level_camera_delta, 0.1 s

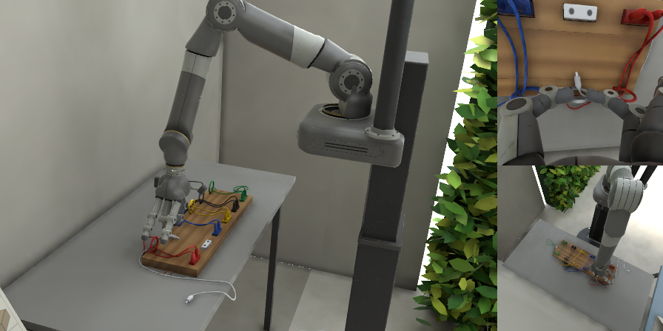R -193 779 1428, -2 100 -9, -30 -9 -95, 18, tips 0 -22 158, 30 124 157, 0 19 160, -30 123 158. Base. Camera 851, 2 37 93, 100 -6 0

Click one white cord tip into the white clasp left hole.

R501500501501500500501t500500500i500501500m500501500r500502499 B500500500
